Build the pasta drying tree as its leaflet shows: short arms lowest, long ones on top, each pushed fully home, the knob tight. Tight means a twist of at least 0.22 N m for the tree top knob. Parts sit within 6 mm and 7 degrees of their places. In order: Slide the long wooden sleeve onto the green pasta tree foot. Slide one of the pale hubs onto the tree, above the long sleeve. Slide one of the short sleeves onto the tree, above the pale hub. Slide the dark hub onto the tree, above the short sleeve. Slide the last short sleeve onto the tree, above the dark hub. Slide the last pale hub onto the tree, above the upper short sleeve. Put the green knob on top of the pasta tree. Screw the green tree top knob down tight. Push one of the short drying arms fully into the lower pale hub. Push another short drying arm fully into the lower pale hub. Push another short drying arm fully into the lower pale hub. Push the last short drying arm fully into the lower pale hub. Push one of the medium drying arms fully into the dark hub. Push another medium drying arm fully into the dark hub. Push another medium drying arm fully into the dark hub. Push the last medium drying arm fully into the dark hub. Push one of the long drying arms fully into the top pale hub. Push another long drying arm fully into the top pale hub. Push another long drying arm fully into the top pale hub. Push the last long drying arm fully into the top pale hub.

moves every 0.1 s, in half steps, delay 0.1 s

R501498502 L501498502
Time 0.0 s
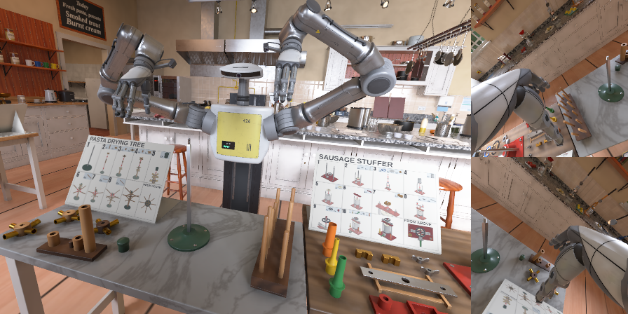C515 R420516431500600500477500403104t509490633i525612635m507613635r489613631e363502504 L533498426500600500523500597104t509510633i525388635m506387635r489387631e621477453

Li499500500m500502500
Li497500500m499521498r499511501
Li494500500m498547484r499545493
Li493500500m500558458r500563468
Lm501542454r501554444
Li497500500m502518467r502525450
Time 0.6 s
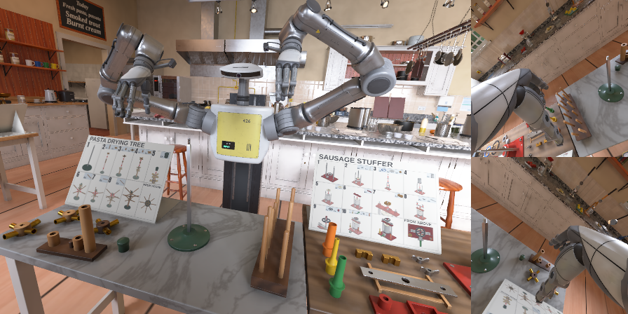C515 R420517431500600500477500403104t509490633i525612635m507613635r489613631e363502504 L533498426500600500522500597078t509510633i518387634m505444607r487444612e621477453

hold
Lm500501493r500500492
Lm500500495r500500497
Ri499500500m500498500
Ri497500500m499479498r500489501
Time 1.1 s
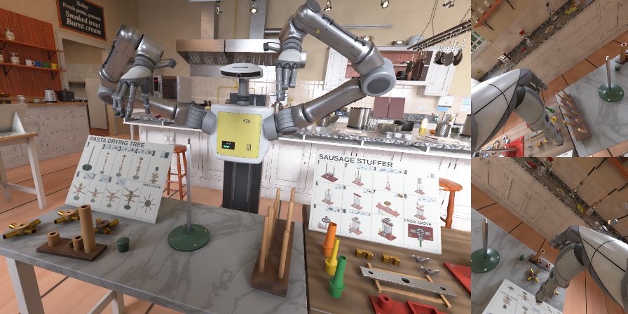C515 R420517431500600500477500403104t509490633i525612635m507613635r489613631e363502504 L533498426500600500523500597074t509510633i516388634m506453581r489457572e621477453

Ri494500500m498453484r499455493
Ri493500499m500442458r499437468
Rm501458454r500446443
Rm502482467r501475449
Rr501494476
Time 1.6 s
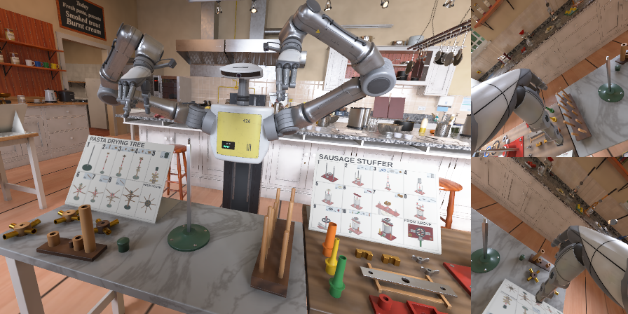C515 R420517431500600500477500403074t509490633i517612634m506548588r488543580e363502504 L533498426500600500523500597074t509510633i516388634m506453581r489457571e621477453

Rm500499493r501499493
Rm500500495r501501497
B500500501
B500499508
B501497521
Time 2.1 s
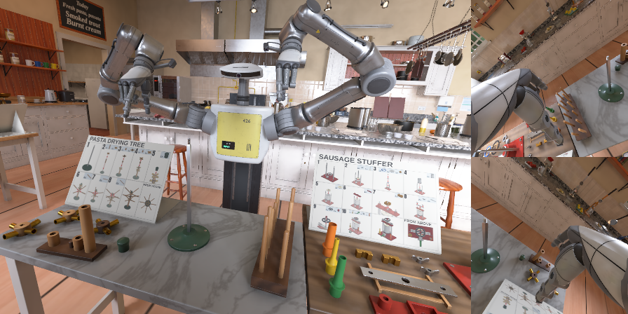C515 R420517431500600500478500403074t509490633i517612634m507547581r490544572e363502504 L533498426500600500522500597074t509510633i516388634m506453581r489457571e621477453

B502495537
B503493551
B504491563
B505490571
B505490575
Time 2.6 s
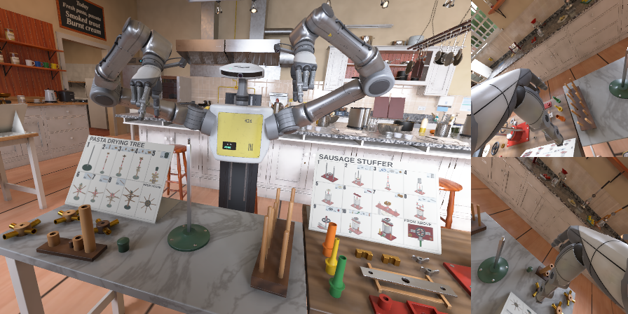C515 R437517417500600500494500400074t509490633i517612634m507547581r490544571e368502482 L549498431500600500506500600074t509510633i516388634m507453581r489457571e630477469

B504490575
B504490572
B504491565
B503493554
B502495541
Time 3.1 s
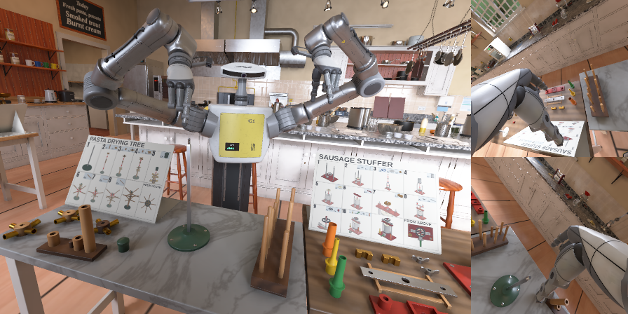C515 R467516401500600500519500402074t509490633i517612634m507547581r490544571e383502446 L572498443500600500481500598074t509510633i516388634m507453581r489457571e640477501

B502497525
hold
hold
hold
hold
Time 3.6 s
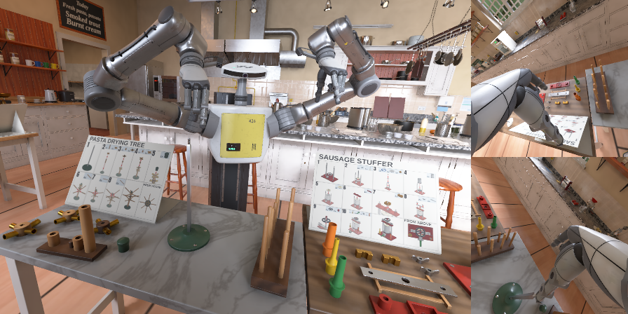C515 R475517398500600500525500403074t509490633i517612634m507547581r490544571e390502436 L577498446500600500475500597074t509510633i516388634m507453581r489457571e642477511

hold
hold
hold
R499494503 L499494503
R499486503e503488498 L499486503e501488497
R499474503e502476499 L499474503e501476497
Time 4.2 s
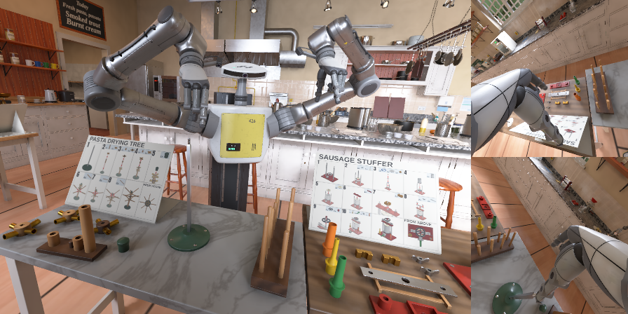C515 R475515398500600500525500403074t509490633i517612634m507547581r490544571e390501436 L577497446500600500475500597074t509510633i516388634m507453581r489457571e642476511

R499462503e501464497 L499464503e501464497
R499452503e503458498 L501454504e501458497
R499444503e505452497 L499444503e498452497
R501446504e505454497 L499446503e498454497
R501452502e505456497 L499452503e499456496
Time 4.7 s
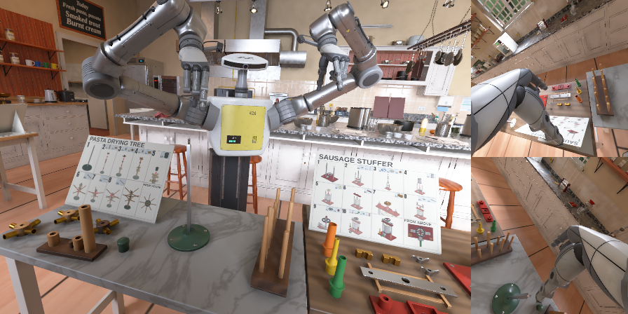C515 R475503399500600500525500403074t509490633i517612634m507547581r490544571e391490436 L577485446500600500475500597074t509510633i516388634m507453581r489457571e641465511

R501452502e503456498 L499452503e499456496
R499454503e503458498 L501456502e501458497
R499454503e503458498 L499456503e501458497
R499454503e503458498 L501456504e501458497
R499454503e503456498 L499454503e501456497
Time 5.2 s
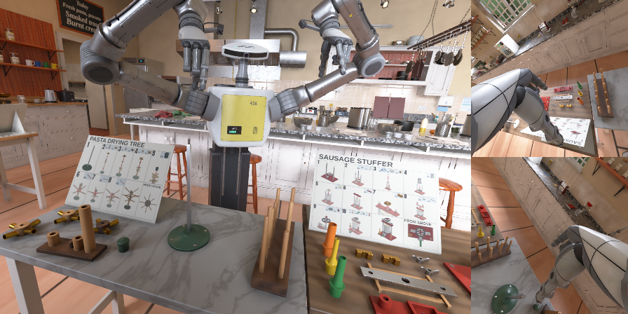C515 R475493398500600500525500403074t509490633i517612634m507547581r490544571e391480436 L577475446500600500475500597074t509510633i516388634m507453581r489457571e641456511

R499454503e502456499 L499454503e501456497
R499456503e502458499 L499454503e501456497
R499456503e502458496 L499456503e501458497
R501456504e502458496 L499456503e501458497
R502452503e503456498 L499454503e501456497
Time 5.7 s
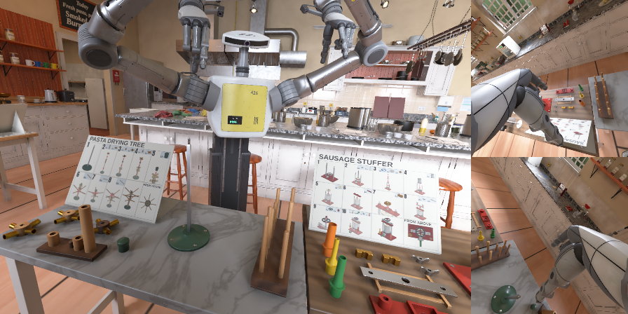C515 R475482398500600500525500403074t509490633i517612634m507547581r490544571e391469436 L577463446500600500475500597074t509510633i516388634m507453581r489457571e641444511

R501454502e503456498 L501454504e501456497
R499454503e502456499 L501454504e501456497
R499460503e499460498 L501460502e502458499
R499468503e499464498 L499470503e502464499
R499480503e499478498 L499482503e502478499
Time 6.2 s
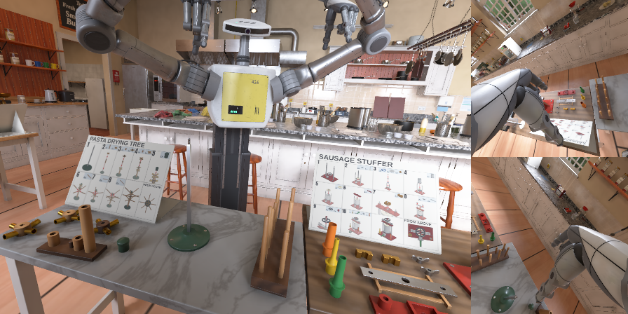C515 R475471398500600500525500403074t509490633i517612634m507547581r490544571e391457436 L577452446500600500475500597074t509510633i516388634m507453581r489457571e642432511

R499492503
hold
hold
hold
hold
hold
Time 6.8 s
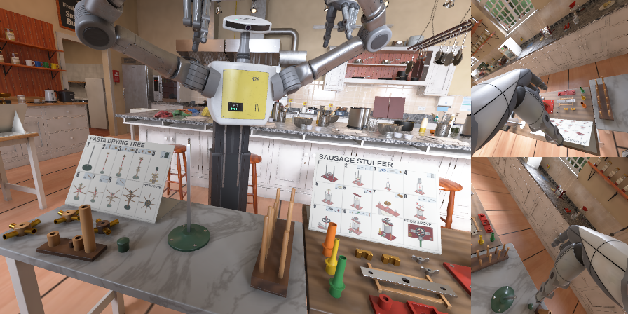C515 R475469398500600500525500403074t509490633i517612634m507547581r490544571e390454436 L577451446500600500475500597074t509510633i516388634m507453581r489457571e642429511

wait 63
R494506502499504498500t500504501i499492502 L507504507t501496501i500506501
R484516501499508498500t501507501i499489502 L517510510t501493501i500509501
R468530500497516495500t502510500i500487501 L534522515t502490501i500511501
R454544497496524493500t502511500i500489500 L549534520t502490500i500510500
R438564494496534491500t501510500i500490500 L568550529t502491500i500511500
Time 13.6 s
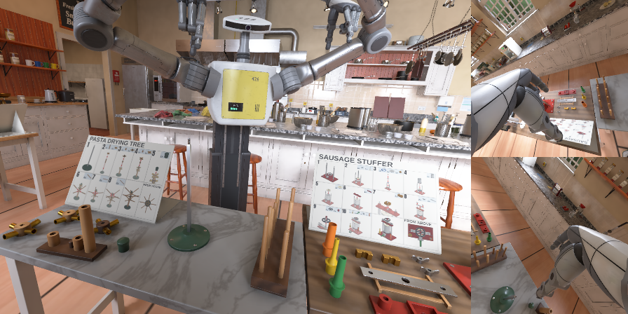C515 R472473398502600499519499402061t510497634i516601636m507547581r490544571e387456439 L580454447500600500475500597062t510503634i516397635m507453581r489457571e644432515

R427578492495540489500t502509500i500490500 L583560533t502491500i500511500
R420588492494544487500t502510500i500490500 L592566537t502490500i500511500
R418592493493546486500t502510500i500489500 L595568537t502490500i500511500
R416594494491546487500t502511500i500495500 L596568539t502490500i500511500
R417596495492544488500t500503500i500499500 L595568537t502491500i500505500
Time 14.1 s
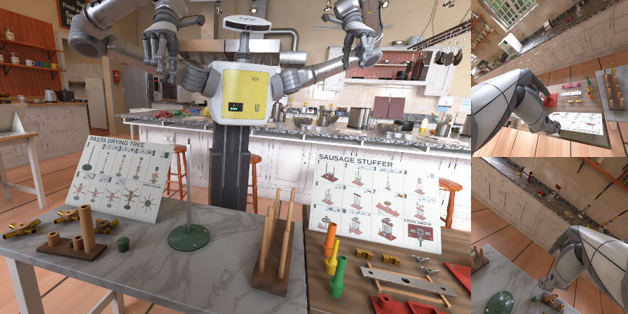C515 R453493395511599492484494402037t512513634i516585636m507547581r490544571e372459456 L601469455500600500475500597038t512488634i516414635m507453581r489457571e653444540

R420596496492542488500t500508499i501490498m500500498r500500499 L594566536t500502500i500501500
R421598498492542488500t500497500i500498500m500500499r499500500 L588564534t500493499i501511498m500500498r500500499
R421598498492542488500t500500501i500499500 L575554529t500502500i500502500m500500499r501500500
R420600499492542488500t500499500i500502500m500500501 L560544525t500497500m500500501e484512554
R422600499491542490500t501515498i501486497m500500499r500500498 L540528516i499497501m500500501
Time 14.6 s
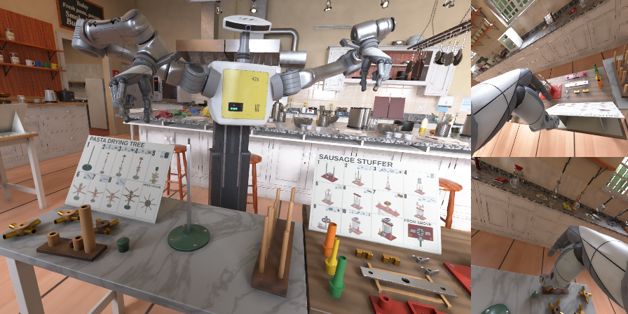C515 R433519393517596480447491415030t513518634i517580635m507547579r489544571e365458471 L624486463500600500475500597024t514479634i517426635m507453579r489457571e649450568

R423600501491542490500t500502500i499501500m500500501r501500500 L523516509t501485497i501513497m500500499r500499498
R425600503491544490500t500500501i499504501 L511506505t500499500i499499500m500499500r499500500
R425602503491546490500t499495501 Lt500500501i500497500m500500501
R428604505489548488500 Lt499505501m500500501
R432604507489548488500
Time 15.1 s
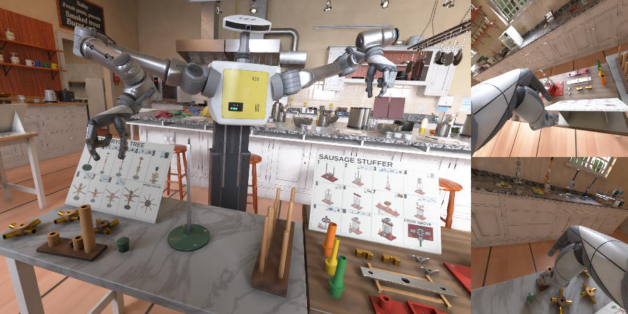C515 R411548393517592464417494445026t514521634i516580636m507547580r490544571e363466471 L630491466500600500475500597023t514477634i517423635m507453580r489457571e647451573

R441598506489544488500 L499500503
R452590504491538490500e504556473
R464572500493530493500
R476554497495522496500
R488532496
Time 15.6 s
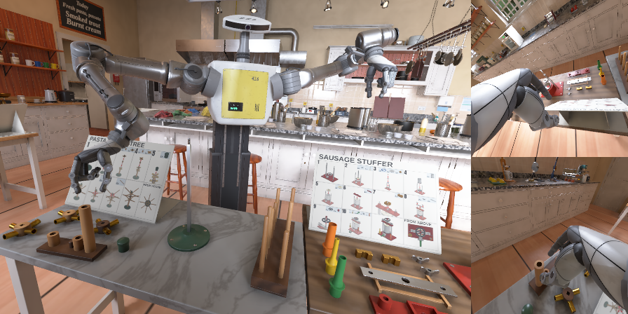C515 R398570393512587452403500476026t514521634i516581636m507547580r490544571e363478466 L630491465500600500475500597024t514477634i517422635m507453580r489457571e647451573

R496516498498504501500
R500504500
hold
hold
hold
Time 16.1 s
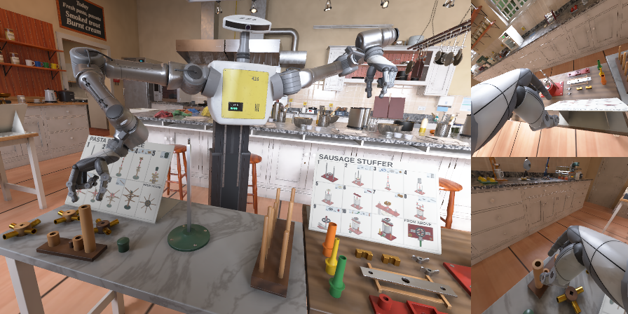C515 R397574392510587451402500479026t514521634i516581636m507547580r490544571e363480465 L630491466500600500475500597024t514477634i517422635m507453580r489457571e647451573

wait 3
R501500502
hold
L499498506
hold
hold
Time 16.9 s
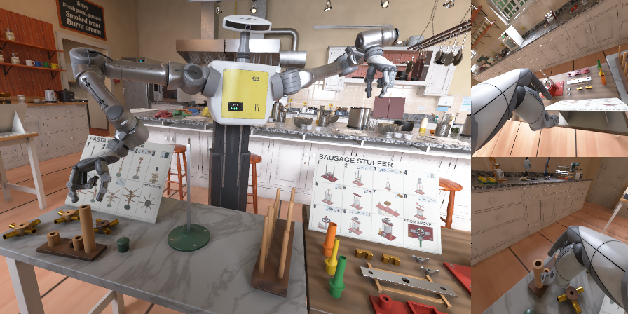C515 R397574392510587451402500479026t514521634i516581636m507547580r490544571e363481465 L630491466500600500475500597024t514477634i517422635m507453580r489457571e647451574

hold
R499502498
R499508496
R500516490499500498500
R502524484
R503530483
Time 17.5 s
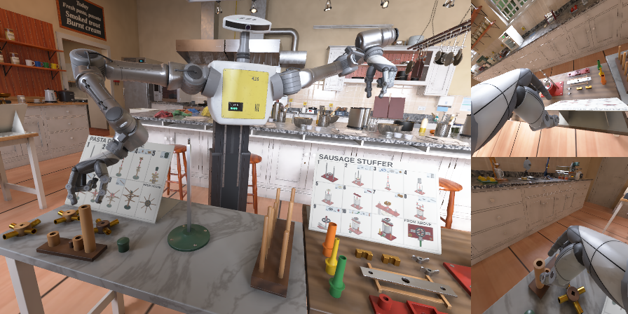C515 R397576390510587451402500479026t514521634i516581636m507547580r490544571e364482464 L630491466500600500475500597024t514477634i517422635m507453580r489457571e647451574

R503530483t500503500i500498500
R504522488t501506500i500494500
R503514493
Rt501505500i500494500 L501498504
Rt501504500i500494500
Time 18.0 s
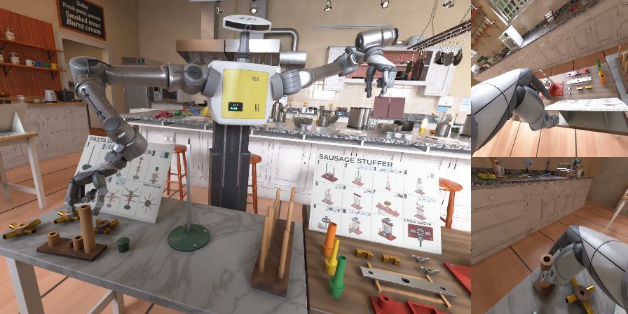C515 R398582386511586451402500479019t514526634i516576636m507547580r490544571e365489461 L630491466500600500475500597024t514477634i517422635m507453580r489457571e647451574

Rt501504500i500494500
Rt501504500i500494500
Rt500501500
Rt500508498i501490497m500500499r499500499
Rt502518495i503482494m500500496r499500497
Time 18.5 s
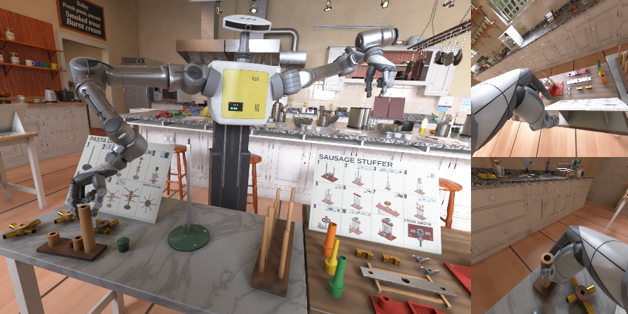C515 R398583386511586451402500479013t515529635i516570636m507547580r490544571e365489461 L630491466500600500475500597024t514477634i517422635m507453580r489457571e647451574

Rt503525491i504477491
Rt502525492m500500496r500500497
Rt502525491i503477491m500500497r500500497
Rt502524492m500500497r500500497
Rt502525492m500500497r500501497
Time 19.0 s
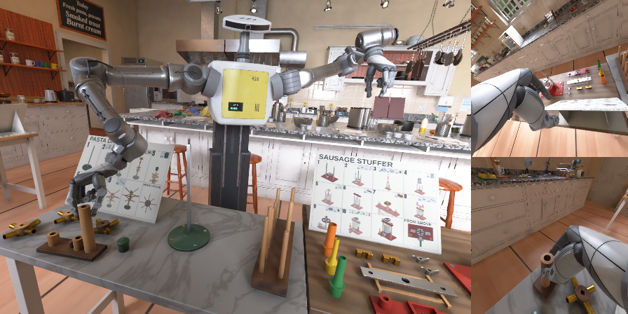C515 R398583386511586451402500479010t515531634i516568635m507547575r489544567e365489461 L630491466500600500475500597024t514477634i517422635m507453580r489457571e647451574

Rt502524492m500500497r500501497
Rt502525492m500500497r500501497
R501496502t502525492m500500497r500501497
Rt502525492m500500497r500501497
Rt502525492m500501497r500501498
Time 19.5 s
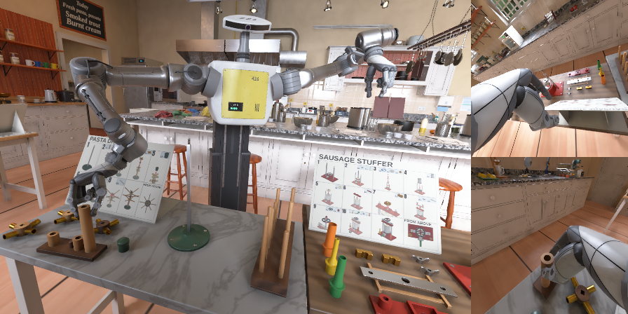C515 R398583386511586451402500479011t515531634i516568635m507547571r489545562e365489461 L630491466500600500475500597024t514477634i517422635m507453580r489457571e647451574

Rt502525492r500501499
R499496503t502525492
R499490503t502525492
R499480503t502525491
R499468503t502525491
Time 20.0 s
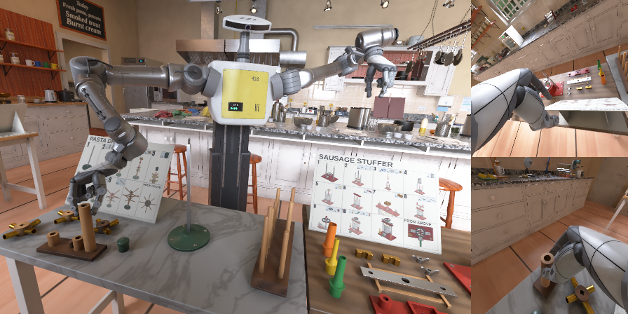C515 R398581386511586451402500479011t515531634i516568635m507548568r489547560e365488462 L630491466500600500475500597024t514477634i517422635m507453580r489457571e647451574

R504450502500498500500t502525492
R508432504503494501500t502524492
R513416505504486502500t502524492i504476491
R522402507503480505500t502524492
R531392510504472507500t502525492
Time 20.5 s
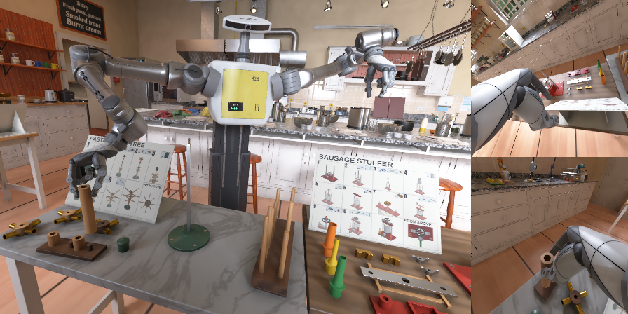C515 R401563387513588453404499471011t515531634i516568635m507548568r489547560e363475466 L630491466500600500475500597024t514477634i517422635m507453580r489457571e647451574

R539382512507466507500t502525492
R542378513507462507500t502525492
R543376514507462507500t502525492
R545378513507460507500t502525491
R548384514508458504500t501525491
